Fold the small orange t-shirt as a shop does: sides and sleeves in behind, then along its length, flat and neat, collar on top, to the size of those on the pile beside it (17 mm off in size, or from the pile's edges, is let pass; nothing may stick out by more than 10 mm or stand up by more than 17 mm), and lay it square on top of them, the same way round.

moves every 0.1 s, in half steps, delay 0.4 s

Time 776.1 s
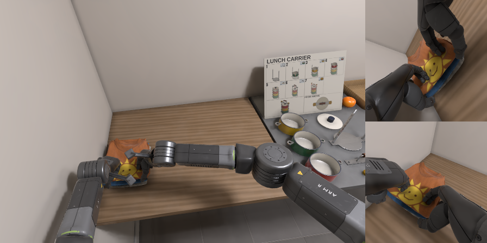C544 R455671364464591478473512595045t515517624i524577625m507577625r490540566l479539560e558622335 L426673358472596498489495401045t515483625i524423625m506423625r490459565l478461560e452607261

hold
hold
Rm500500501
Lm500500499
Li501498500
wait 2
R504498500 L504496500i500497501
R504492500 L504490500
R504484500m500501500 L506482499
R503478498 L506476499
R503472498 L503470498i501500500
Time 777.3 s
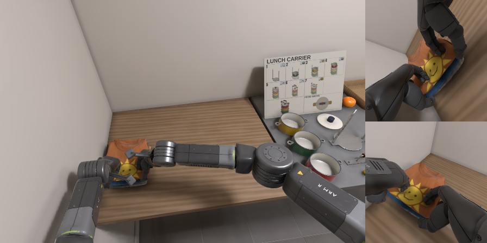C544 R455671364464591478473512595045t515517624i524577625m506576626r490540566l479539560e558622335 L426673358472596498489495401045t515483625i524423625m506422625r490459565l478461560e452607261

R502468496m500500499 L502466496i500502500
R504466495 L501462494
R503464493 L501462494i499502500
R506464494 L500462493i500501499
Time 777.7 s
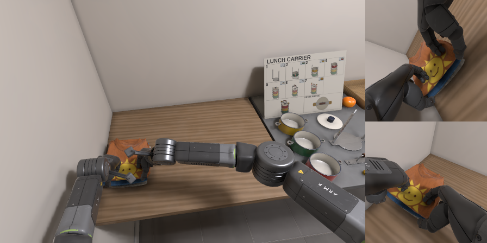C544 R455669364464591478473512595045t515517624i524577625m506577626r490540566l479539560e558621335 L427670358472596498489495401047t515483625i524420626m506422625r490459565l478461560e452606261

R506464494 L500460493
R509466492 L498462489
R510468489 L496466490
R508470490 L496468490
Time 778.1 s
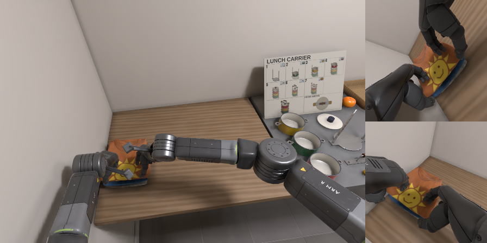C544 R455663363464591478473512595045t515517624i524577625m506577625r490540566l479539560e558618336 L427663358472596498489495401046t515483625i524423626m506422625r490459565l478461560e452603260

R508472490 L499472491
R507476493 L499476491
R507482493 L499480491
R506488494 L499486494
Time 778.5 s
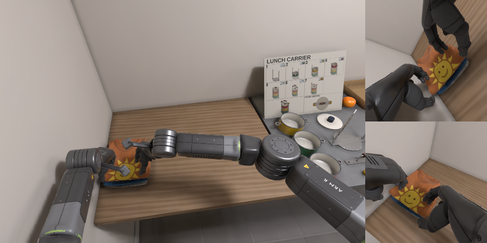C544 R456657362464591478473512595045t515517624i524577625m506577625r490540566l479539560e560615337 L426657356472596498489495401046t515483625i524423625m506422625r490459565l478461560e451599258

L501492497
hold
hold
hold
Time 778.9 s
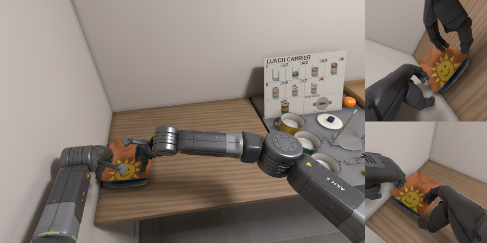C544 R457653360464591478473512595045t515517624i524577625m506577625r490540566l479539560e561613338 L425653355472596498489495401046t515483625i524423625m506422625r490459565l478461560e450597256

Rt501501500i500501500
Rt520507501i500515500m500507502r500500502
Rt544531491i501537493m500526503r499503524l500498508
Rt552552475i502553481m499557492r495536552l495512534
Rt532566459i502546477m498562480r493588540l486549543
Rt496563456i501527482m498542480r494595511l481578520
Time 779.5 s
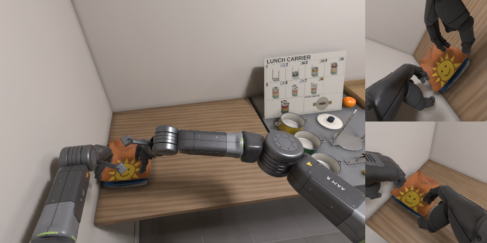C544 R457653360464591478473512595045t515517624i524577625m506577625r490540566l479539560e561613338 L425652355472596498489495401046t515483625i524423625m506422625r490459565l478461560e450596256

Rt486539471i500511491m499517488r497569481l484571493
Rt491516486i500506494m500508492r500519489l493530489
Rt496501501i501499501m500491507l499508494
Rt495491511i502488511m500439519r502462518l502487508
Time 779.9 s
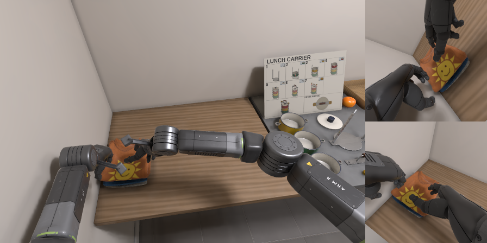C544 R457653360464591478473512595050t571564603i526629610m506630620r486574618l475550594e561613338 L425652355472596498489495401046t515483625i524423625m506422625r490459565l478461560e450596256

Rt487484517i502475519m501397491r505415501l509451510
Rt478480516i502478515m501408449r506408464l517424483
Rt481485511r505439441l515437457
Rt486493503i500490504r502481455
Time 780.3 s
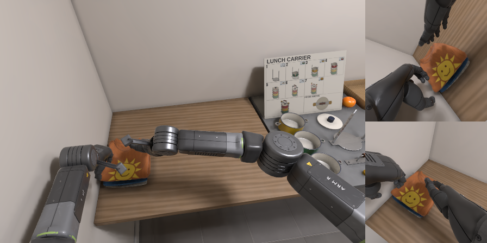C544 R457653360464591478473512595027t560602574i527641600m505648607r483637605l459615593e561613338 L425652355472596498489495401046t515483625i524423625m506422625r490459565l478461560e450596256

Rl503498477
Rt499498500m500501494r500501494l501501492
R504498500t500497500i500499501r500501496l501501495
R512500497501498502500
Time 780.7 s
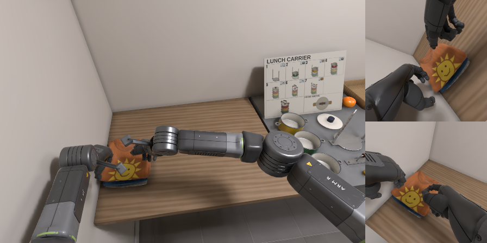C544 R457653360464591478473512595000t538582594i529616618m506539576r490538580l475540580e561613338 L425652355472596498489495401046t515483625i524423625m506422625r490459565l478461560e450596256

R521502496501496502500t500499500l500500499e522498512
R530504495501494502500
R532504494502494503500
R534510491502492503500t499500500
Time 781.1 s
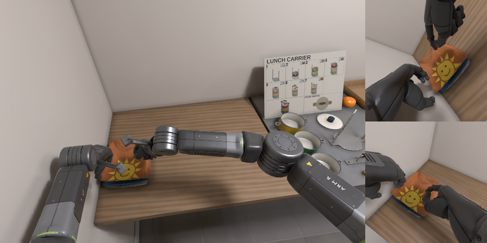C544 R457653360464591478473512595000t533579594i529610621m506540565r490537560l478538556e561613338 L425652355472596498489495401046t515483625i524423625m506422625r490459565l478461560e450596256

R535512488503492505500
R534516486503492505500
R531518481505494504500
R523522476507494503500
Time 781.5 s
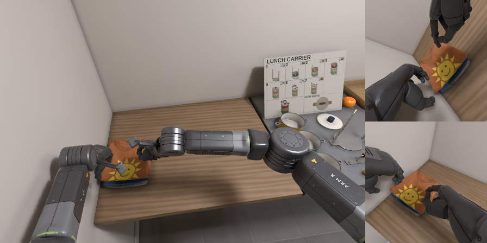C544 R462654360463590478470511595000t533578594i529610621m506540564r490537559l478538555e567613341 L425652355472596498489495401046t515483625i524423625m506422625r490459565l478461560e450596256

R515526472507496503500
R508530464508498502500
R499534456513500502500
R490540445515502502500
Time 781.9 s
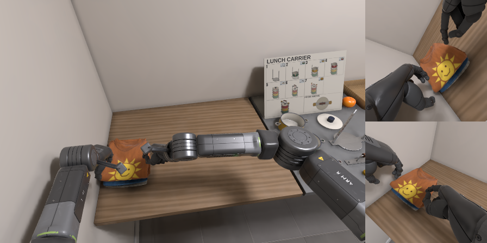C544 R467657357462590478465508593000t532578594i529610621m506540564r490537559l478538555e575616344 L425653355472596498489495401046t515483625i524423625m506422625r490459565l478461560e450596256

R483546438517502501500e466520486
R479548440520504502500e458522481
R477548448520504502500e456524478
R478548464515504502500
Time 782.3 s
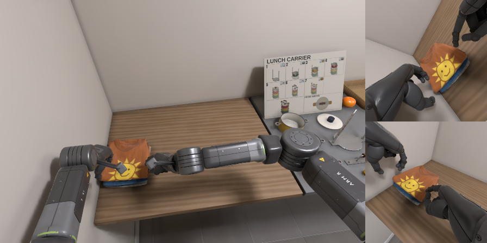C544 R469662352460590483463501593000t532578594i529610621m506540564r490537559l478538555e577619345 L425652355472596498489495401046t515483625i524423625m506422625r490459565l478461560e450596256

R479544478512504500500
R482542490511506498500
R482538494510506496500
R486536497508508497500
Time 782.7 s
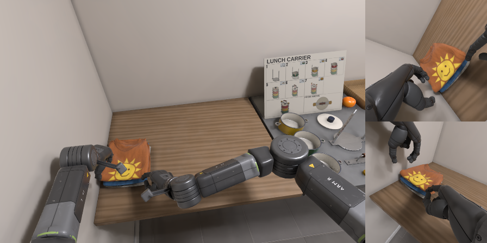C544 R465672341459591495465490593000t532578594i529610621m506540564r490537559l478538555e570624342 L425653355472596498489495401046t515483625i524423625m506422625r490459565l478461560e450596256

R487532498508506497500
R490528499507506496500
R491524501505506497500e474508481
R492518503503506498500
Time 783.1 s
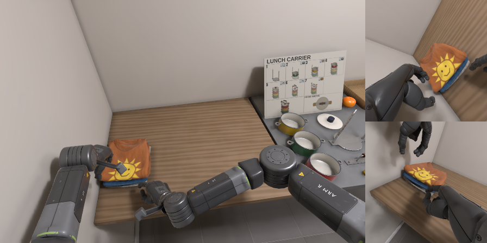C544 R461681338460592503468483593000t532578594i529610621m506540564r490537559l478538555e563629337 L425653355472596498489495401046t515483625i524423625m506422625r490459565l478461560e450596257

R495514503503504498500
R498508501
hold
hold
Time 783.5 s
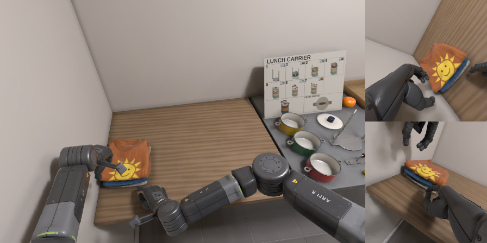C544 R459687338462592509472480594000t532578594i529610621m506540564r490537559l478538555e559632334 L425653355472596498489495401046t515483625i524423625m506422625r490459565l478461560e450596256

hold
hold
R501496502
R499496506
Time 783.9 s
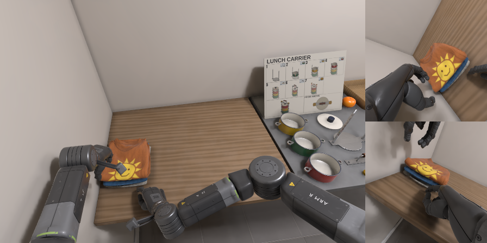C544 R458689339463592511473479594000t532578594i529610621m506540564r490537559l478538555e557633332 L425653355472596498489495401046t515483625i524423625m506422625r490459565l478461560e450596256

R497496507
R497496507
R500496507
R500496507
R503498508
R503498508
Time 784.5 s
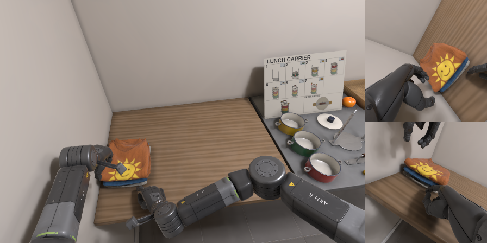C544 R457689340464593511473479594000t532578594i529610621m506540564r490537559l478538555e556633332 L425653355472596498489495401046t515483625i524423625m506422625r490459565l478461560e450596256

R505498509
R507496507
R509496506
R509498506
